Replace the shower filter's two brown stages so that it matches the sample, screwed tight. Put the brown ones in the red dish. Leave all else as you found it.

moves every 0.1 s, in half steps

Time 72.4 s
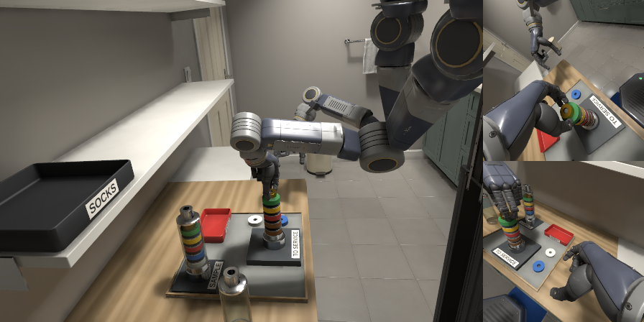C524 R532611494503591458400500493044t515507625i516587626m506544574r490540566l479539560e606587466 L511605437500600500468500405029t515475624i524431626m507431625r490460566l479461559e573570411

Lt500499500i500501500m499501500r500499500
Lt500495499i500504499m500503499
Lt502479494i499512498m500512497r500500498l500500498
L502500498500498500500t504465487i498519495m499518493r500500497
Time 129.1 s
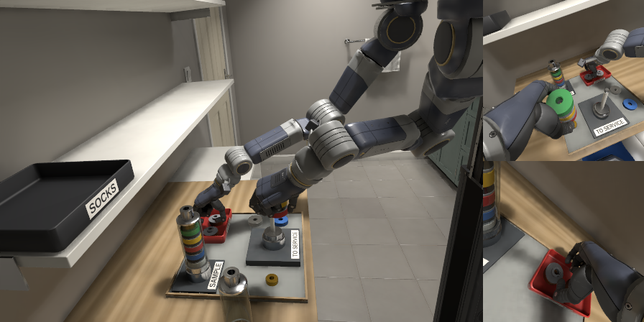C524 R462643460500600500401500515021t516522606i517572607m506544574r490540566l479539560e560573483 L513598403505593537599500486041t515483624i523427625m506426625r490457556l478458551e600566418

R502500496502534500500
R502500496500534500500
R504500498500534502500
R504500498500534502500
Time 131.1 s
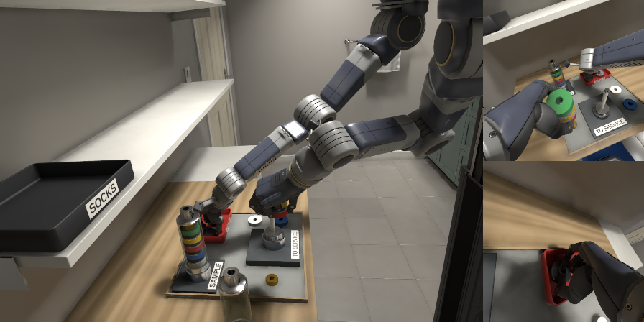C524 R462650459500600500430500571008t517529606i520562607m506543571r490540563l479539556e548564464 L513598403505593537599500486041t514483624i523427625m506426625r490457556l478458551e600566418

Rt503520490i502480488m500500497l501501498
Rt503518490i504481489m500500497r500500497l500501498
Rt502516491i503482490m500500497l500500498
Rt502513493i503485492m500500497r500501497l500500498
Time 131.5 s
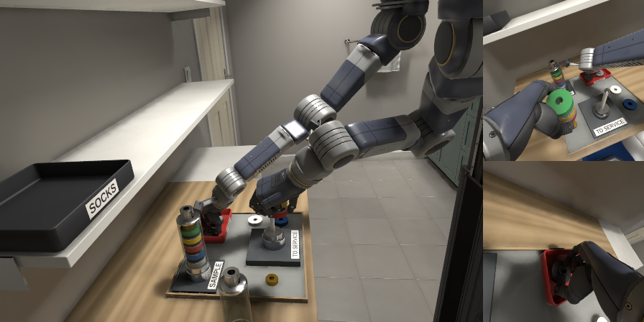C524 R462650459499600500430500571008t518530607i518562608m506543567r490540560l479540554e548564464 L513598403505593537599500486041t515483624i523427625m506426625r490457556l478458551e600566418

R504494502t501512493m500500497l500501498
R504488500t501511494i502486493r500501498
R502474500i502487493m500501498r500501498l500501499
R504462500t500510494l500501499
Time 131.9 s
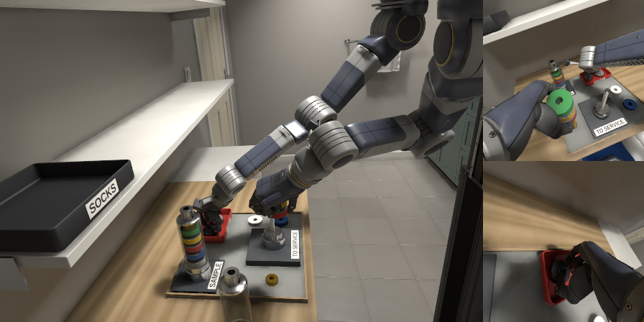C524 R462647459500600500430500571008t519530607i518562608m506544564r490541557l478541552e549565467 L513599403505593537599500486041t515483624i523427625m506426625r490457556l478458551e600566418

R512462506500492500500t500510495m500501499r500501499e520518540
R522470512500484500500t500509495r500502499e534526550
R534486520500476500500e550538552
R542496526500468500500i501488493
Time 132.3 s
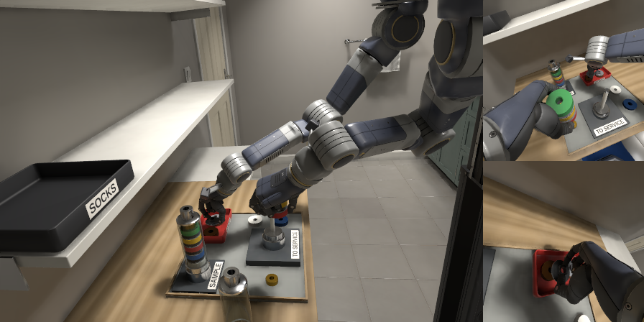C524 R465641461500600500424500565008t518530607i519562608m506545563r490543556l478542551e558572477 L513598403505593537599500486041t515483624i523427625m506426625r490457556l478458551e600565418

R544498528500466500500i501488494
R544498526500466500500
R544500524500466500500
R544500526500466500500
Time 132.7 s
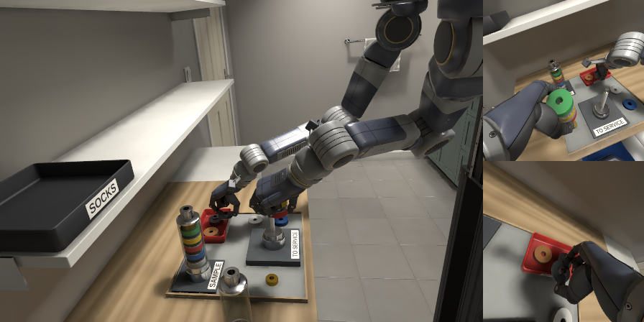C524 R475641467500600500410500543008t518530607i518562608m506545563r490543556l478542551e574580486 L513598403505593537599500486041t515483624i523427625m506426625r490457556l478458551e600566418

R544500526500466500500
R544500526500466500500 Lt503476495
R544500526500466500500
R544500526500466500500
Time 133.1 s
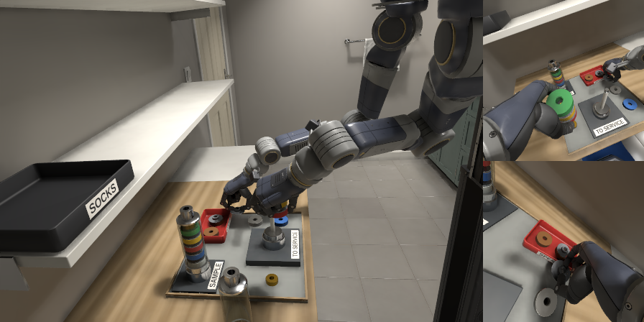C524 R485642474500600500401500516008t518530607i518562608m506545563r490543556l478542551e588584487 L513598403505593537599500486041t515483624i523427625m506426625r490457556l478458551e600566418

R544500526502466500500
R542500524502466500500
R534500520500472498500
R524498514500482498500
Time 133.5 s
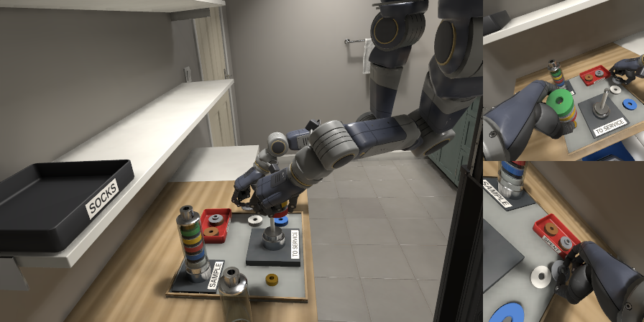C524 R494642479500600500400500492008t518530607i518562608m506545563r490543556l478542551e597586485 L513598403505593537599500486041t516483624i523427625m506427625r490457556l478458551e600566418

R512500506500490500500
R504500500
hold
hold
R504502494
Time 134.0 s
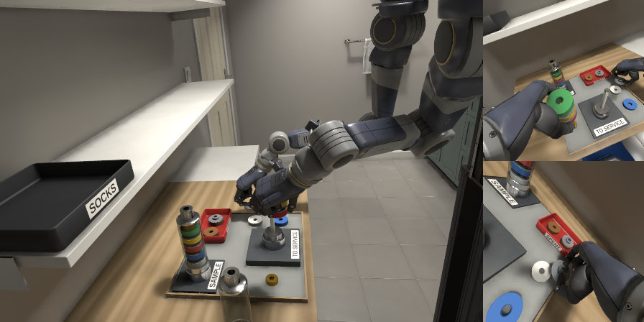C524 R495642480500600500401500487008t518530607i518562608m506545563r490543556l478542551e598586484 L513598403505593537599500486041t516483624i523427625m506427625r490457556l478458551e600566418

R506510486
R510520476
R512528468
R510530472
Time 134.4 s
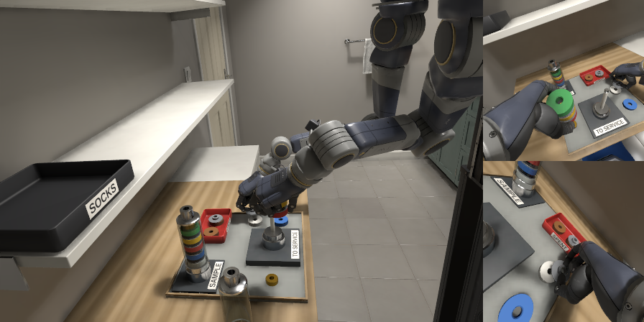C524 R496645477500600500401500487008t518530607i518562608m506545563r490543556l478542551e600586482 L513598403505593537599500486041t516483624i523427625m506427625r490457556l478458551e600566418

R508526480
R506518488t500508496
R502508496
Lt501475494
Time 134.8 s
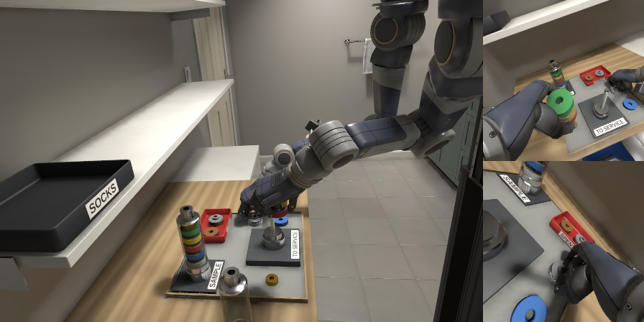C524 R498651473500600500401500487008t518530607i518562608m506545563r490543556l478542551e600587481 L513598403505593537599500486041t516483624i523427625m506427625r490457556l478458551e600566418

R502500500
hold
hold
R502498500500502500500t500506498i501491496
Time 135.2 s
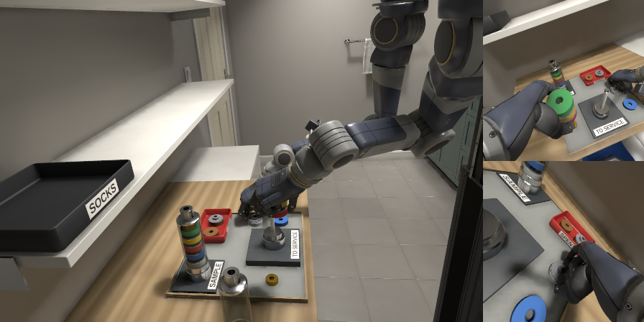C524 R498651473500600500401500487008t518530607i518562608m506545563r490543556l478542551e600587481 L513598403505593537599500486041t515483624i523427625m506426625r490457556l478458551e600566418

R502498500500504500500t500502499i500497499
R502498498502506500500t500499500i500501500
Rt500498500i500502500
R500494498500502500500t500496501i500503500
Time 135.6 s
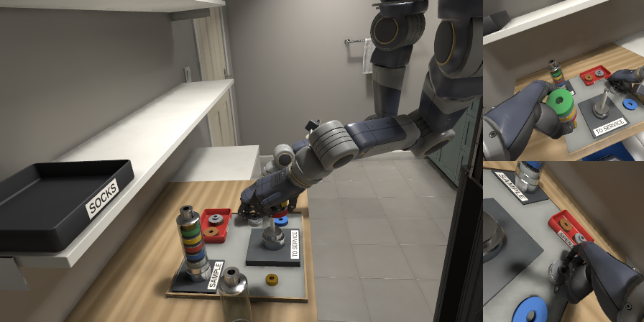C524 R498651473500600500400500491010t518529607i518564608m506545563r490543556l478542551e600587480 L513598403505593537599500486041t515483624i523427625m506426625r490457556l478458551e600566418

R500488500t500495500i500504499
R502480500t499494499i499507499m500499505r500498504l500498504
R502472498t499497499i499505500m500498507l500499503
R492464498500496500500i499503500m500499509r500498507l501498506e490496520
